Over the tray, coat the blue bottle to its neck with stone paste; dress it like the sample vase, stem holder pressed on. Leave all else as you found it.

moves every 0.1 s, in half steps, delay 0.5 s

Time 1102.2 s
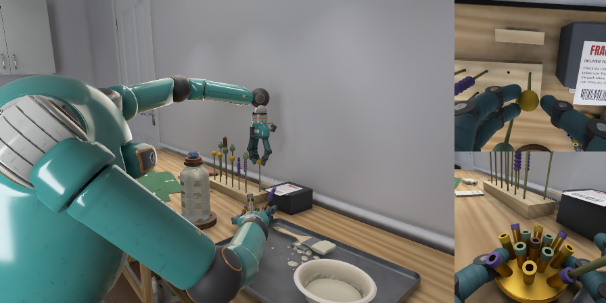C512 R519606489507522597599484496072t500469644i512576646m488539648e493575363 L531573543499600500556500417019t500519646i512483647m488483647e457503540

Lt500471484i500524489m500521490
Lt500474486i500523489m500517492
Lt500482491i500523490m500505498
Lt500484492i500524489m500499501
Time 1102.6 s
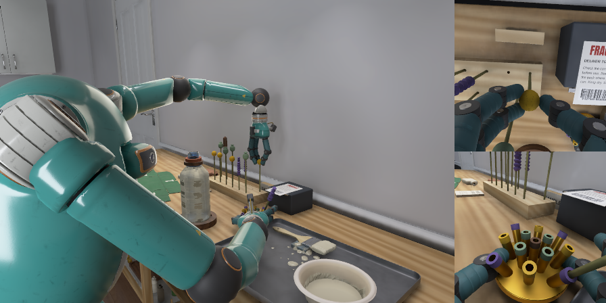C512 R519606489507522597599484496072t500469644i512576646m488539648e493575363 L531573543499600500556500417015t500517646i512485647m488487647e457503540

Li500526488m500494503
Lm500494503
Lt500490496i500516494m500497502
Lt500498499i500503499m500499500
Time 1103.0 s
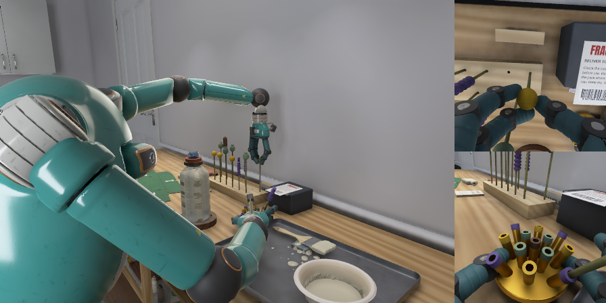C512 R519606489507522597599484496072t500469644i512576646m488539648e493575363 L531573543499600500556500417003t500512644i512483648m488500641e457503540

Lt500501500i500499500
Lt500503500i500498500m500497500
Lt500504500i500498500m500496501
Lt500507500i500496499m500488502
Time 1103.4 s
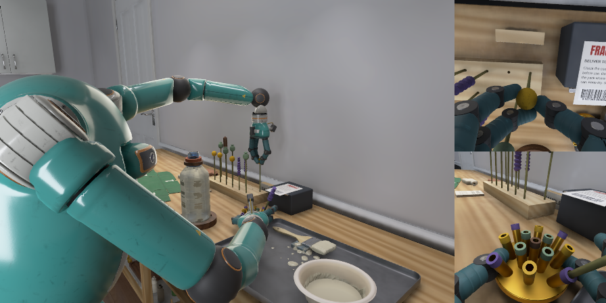C512 R519606489507522597599484496072t500469644i512576646m488539648e493575363 L531573543499600500556500417004t500512644i512483648m488500642e457503540

Lt500507501i500495499m500479504
Lt500506501i500497498m500476504
Lt500504501i500500499m500485503
Lm500495502
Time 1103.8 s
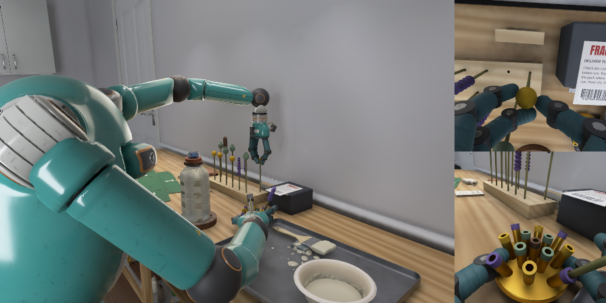C512 R519606489507522597599484496072t500469644i512576646m488539648e493575363 L531573543499600500556500417008t500514644i512479648m488499641e457503540

Lm500501501
Lt500501500i500501500
hold
hold
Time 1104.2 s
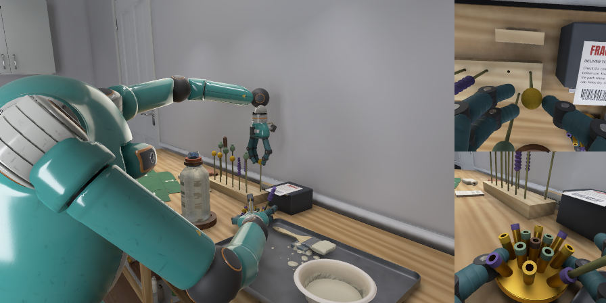C512 R519606489507522597599484496072t500469644i512576646m488539648e493575363 L531573543499600500556500417028t500522645i512475647m488478645e457503540

L508500500t500496500i500505500m500505500
L512500501
L510500500t500496500i500505500m500505500
Lt500496500i500505500m500505500
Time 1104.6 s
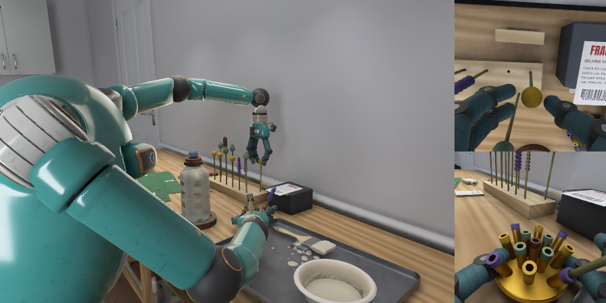C512 R519606489507522597599484496072t500469644i512576646m488539648e493575363 L531573543499600500556500417030t500524645i512477646m488477647e457503540

Lt500496500i500505500m500505500
Lt500496500i500505500m500505500
Lt500501500i500505500m500506500
Lt500497499i500502499m500503499
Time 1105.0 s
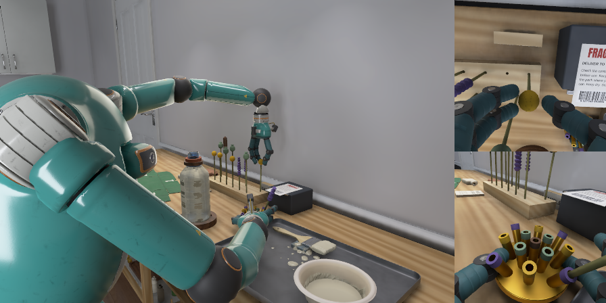C512 R519606489507522597599484496072t500469644i512576646m488539648e493575363 L533573543499600500556500417023t500520645i512481647m488481647e459504540

Lt500485494i500509496m500510496
Lt500475488i500516493m500516492
Lt500473485i500519491m500520490
Lt500474486i500520491m500521490
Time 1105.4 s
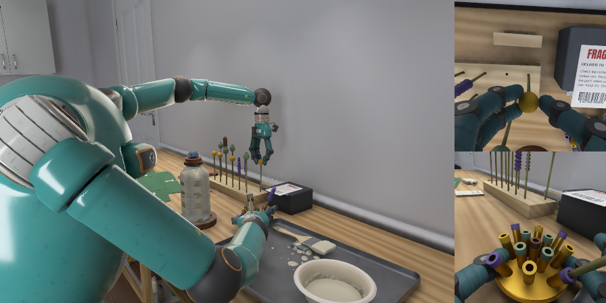C512 R519606489507522597599484496072t500469644i512576646m488539648e493575363 L533573543499600500556500417015t500517646i512485647m488485647e459504539

hold
L500498500
L500476500
L500448498
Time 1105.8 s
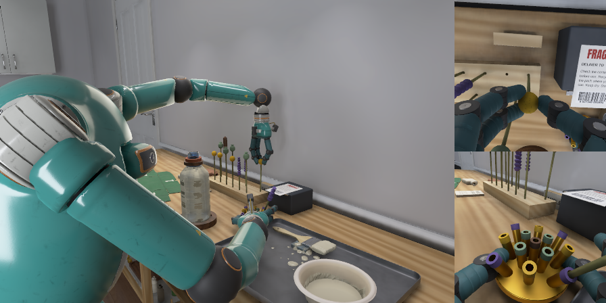C512 R519606489507522597599484496072t500469644i512576646m488539648e493575363 L533573543499600500556500417011t500515644i512487646m488487646e459504539

L505432481500502502500e505466489
L510432455501502506500
L516454424504500511500
L519486400505500515500
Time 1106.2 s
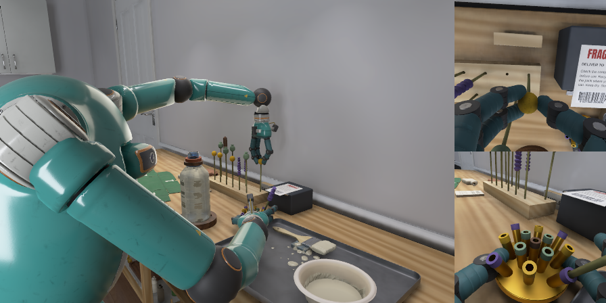C512 R519606489507522597599484496072t500469644i512576646m488539648e493575363 L533572543499600500556500417010t500514644i512488646m488487646e459504539

L522502390505500515500
Rt500491503 L524504389505500515500
Rt500487503 L522502388503500515500
R500502500500500502500t500485503 L522504388503500515500
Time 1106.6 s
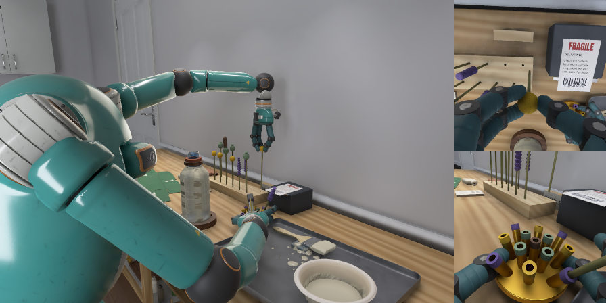C512 R519606489507522597599484496072t500469644i512576646m488539648e493575364 L534558536497600500555502417010t500514644i512488646m488487646e460498537

Rt500492502 L521504392505502515500
Rt500503501 L520504396505502515500
Rt500507500m500486497 L512514423504500511500
L502526455501500506500
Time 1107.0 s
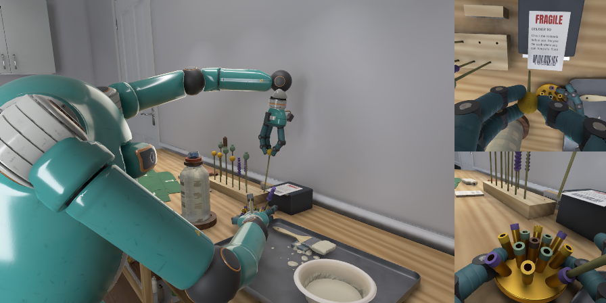C512 R520605489507522597599484496076t500464645i512576646m488537648e493575364 L538558513485599504554512417010t500514644i512488646m488487646e472497527

L498522483
L499510496500500500500
hold
Lt500475487m500522489
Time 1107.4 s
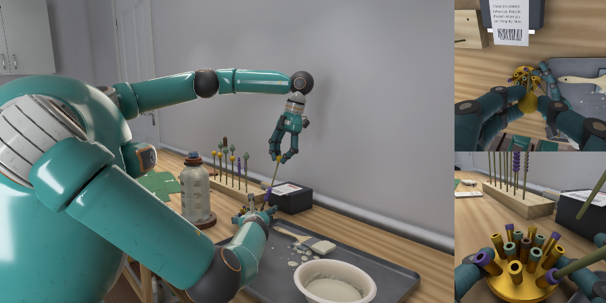C512 R520605489507522597599485496083t500453647i512576646m488530647e493575364 L542559490474596507552520417010t500514644i512488646m488487646e484499509

hold
hold
hold
hold
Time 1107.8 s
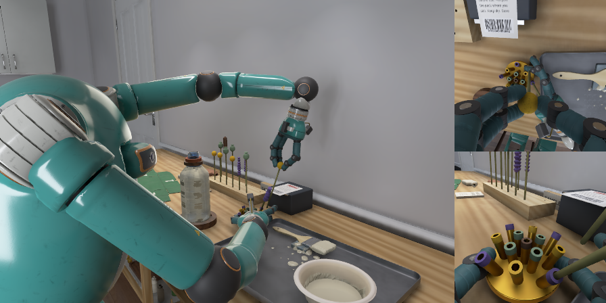C512 R519605489507522597599485496083t500453647i512576646m488530647e493575364 L542563486473596507552521417010t500514644i512488646m488487646e487501505

L501500502
hold
hold
hold
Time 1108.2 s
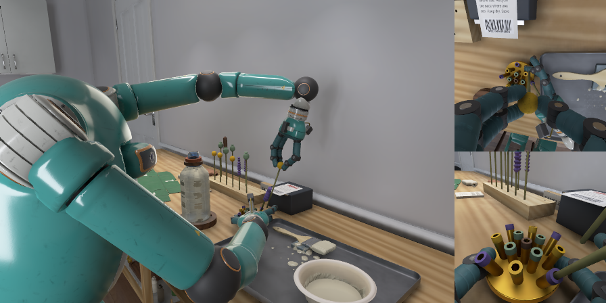C512 R519605489507522597599485496083t500453647i512576646m488530647e493575364 L542563486473596507552521417010t500514644i512488646m488487646e487501505

L492504500e498492508
L484508500
L479508501
L483506502
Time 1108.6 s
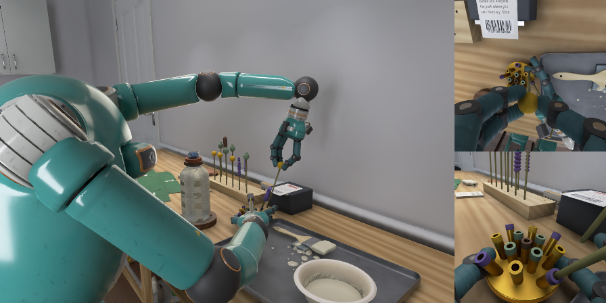C512 R519605489507522597599485496083t500453647i512576646m488530647e493575364 L542562486473596507552521417010t500514644i512488646m488487646e487501505

L489504502
hold
hold
hold
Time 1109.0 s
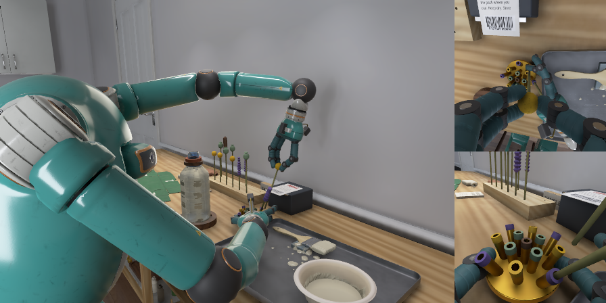C512 R519605489507522597599485496083t500453647i512576646m488530647e493575363 L540563486473596508552521417010t500514644i512488646m488487646e486500507

hold
L501504502
L501506502
L498510501
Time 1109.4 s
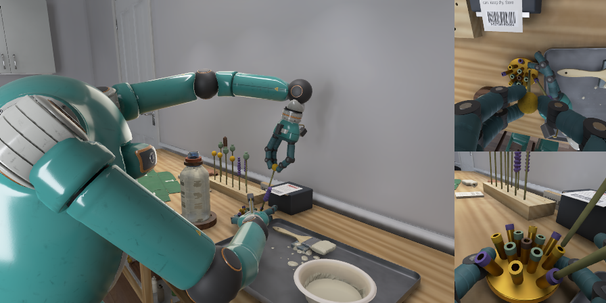C512 R519605489507522597599485496083t500454647i512576646m488530647e493575363 L538564487473596507552521417010t500514644i512488646m488487646e484500510

L496514501
L495520503
L493526503
L491530504
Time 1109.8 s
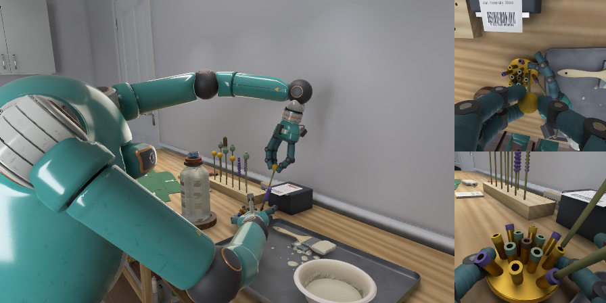C512 R519605489507522597599485496083t500454647i512576646m488530647e493575363 L538564487473596507552521417010t500514644i512488646m488487646e484500510

L491534504
L491532504
L493526504
hold
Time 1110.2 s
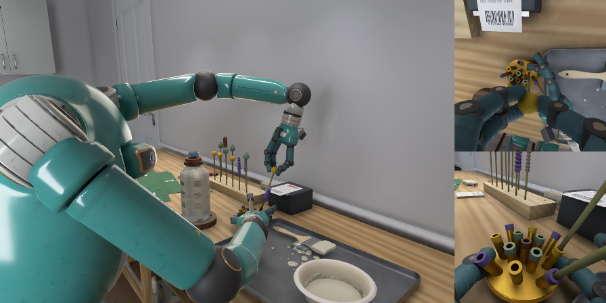C512 R519605489507522597599485496083t500453647i512576646m488530647e493575364 L537567487473596507552521417010t500514644i512488646m488487646e484501511

hold
Rt500506500 L502496500t500482490i500515493m500515493
Rt500504501 Li500513494
Rt500503501
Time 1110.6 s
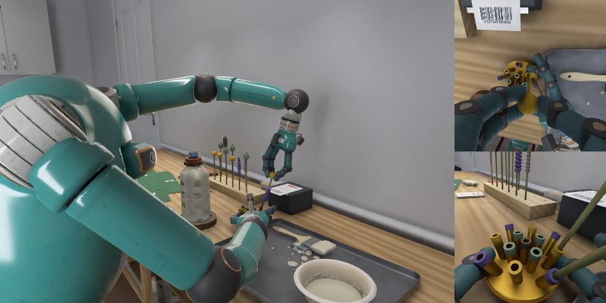C512 R519605489507522597599485496083t500453647i512576646m488530647e493575364 L536571487473596507552521417009t500514644i512488646m488487646e484503512

Lt500486492m500512495
Rt500503501 Li500513494
hold
Lt500485491m500513493
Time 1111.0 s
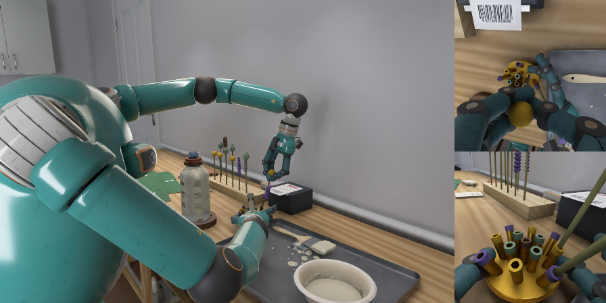C512 R520605489507522597599485496083t500453647i512576646m488530647e494575363 L535574488473596507552521417000t500502639i512497643m488498642e483504513

L500500500t500484491i500514493
hold
hold
Lt500484490m500514493
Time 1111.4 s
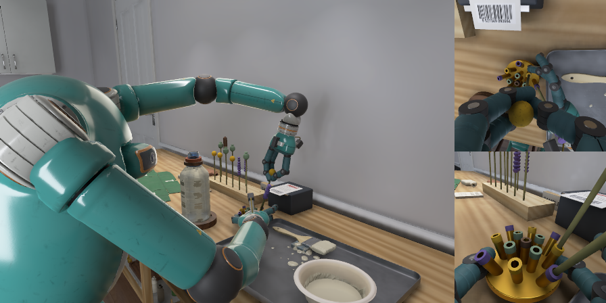C512 R520605489507522597599485496084t500452647i512576646m488530647e494575363 L535574488473596507552521417000t500502640i512497643m488498643e483504513

hold
L500500500
Li500515492
Li500514492m500513493
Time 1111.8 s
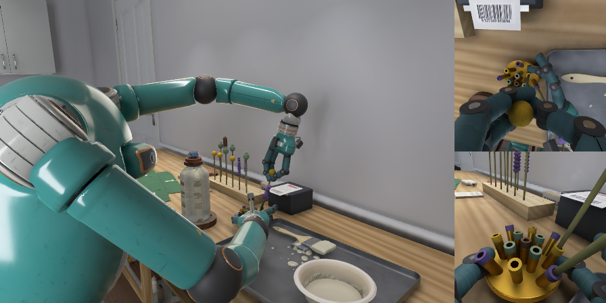C512 R520605489507522597599485496084t500452648i512576646m488530647e494575363 L535574487473596507552521417000t500502641i512497644m488498643e483504513

Li500514493
Lt500491494i500508496m500507496
Lt500500499i500501500m500500499
Lt500503500i500498501m500497501
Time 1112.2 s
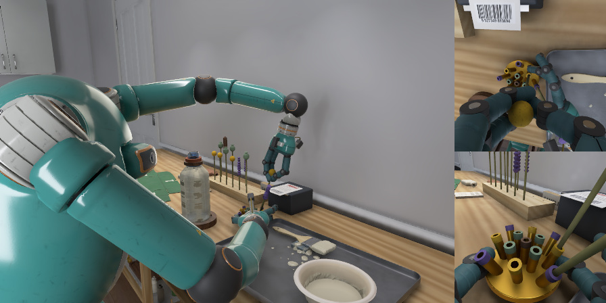C512 R520605489507522597599485496084t500452648i512576646m488530647e494575363 L535574487473596507552521417000t500502641i512497644m488499643e483504513

Lt500504499i500496500m500496500
Lt500505500i500495500m500495501
Lt500515502i500486501m500484502
Lt500520504i500483502m500481503
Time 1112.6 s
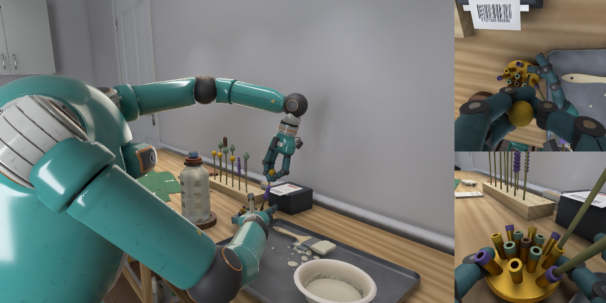C512 R520605489507522597599485496084t500452648i512576646m488530647e494575363 L535574487473596507552521417000t500502641i512497644m488498643e483504513

Li500485502
Lm500491501
Lt500503501
hold
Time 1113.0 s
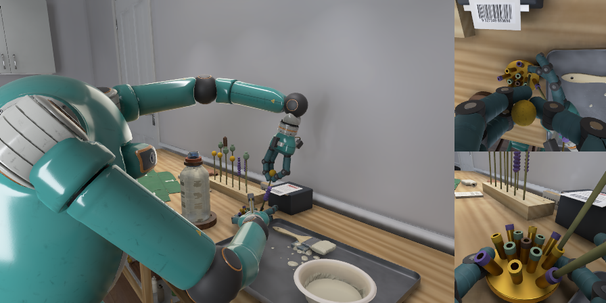C512 R520605489507522597599485496084t500452648i512576646m488530647e494575363 L535574487473596507552521417000t500508641i512493644m488494644e483504513

Lt500500501
Lt500499501
hold
hold
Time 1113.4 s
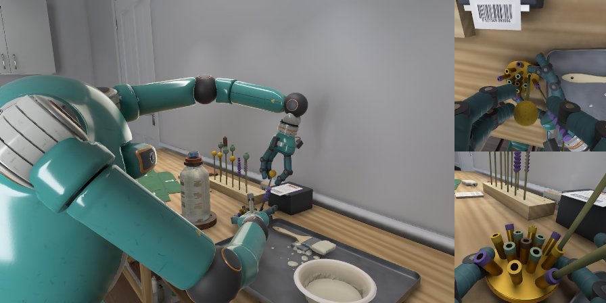C512 R519605489507522597599485496084t500452648i512576646m488530647e493575363 L535574487473596507552521417033t500526644i512477646m488476646e483504513

L502488500
L504476501
L506472499
L506478499
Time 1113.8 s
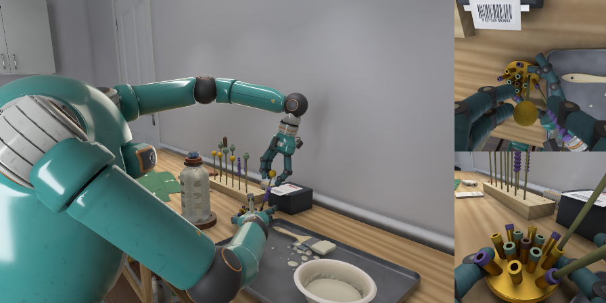C512 R519605489507522597599485496084t500452648i512576646m488530647e493575363 L535574487473596507552521417034t500526646i512476647m488475646e483504513

L504486499
hold
hold
hold
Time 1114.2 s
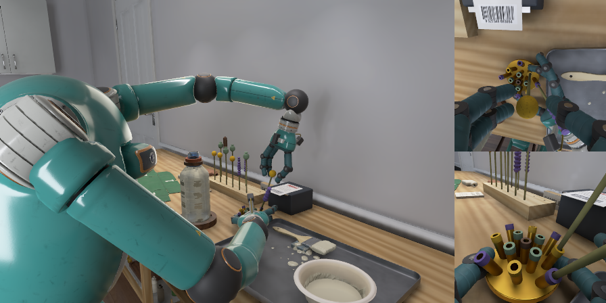C512 R519605489507522597599485496084t500452648i512576646m488530647e493575363 L536570488473596507552521417033t500526646i512476647m488475646e483503513

Lt500494500i500505500m500505500
hold
Lt500494500i500505500
Lt500494500i500505500m500505500
